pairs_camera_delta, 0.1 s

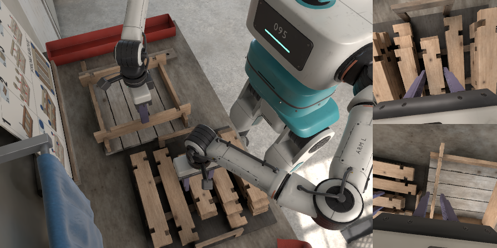R -138 -31 946, 0 54 84, -36 -78 51, 35. L 32 179 912, -1 54 84, -94 27 -18, 58. Base. Camera 1709, 1 -54 -84

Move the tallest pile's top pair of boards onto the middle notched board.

R: position x=+0 y=+0 z=+0 | L: position x=+0 y=+1 z=+0 grip=+7 | base forward=+0 left=+0 turn_left=+0.0
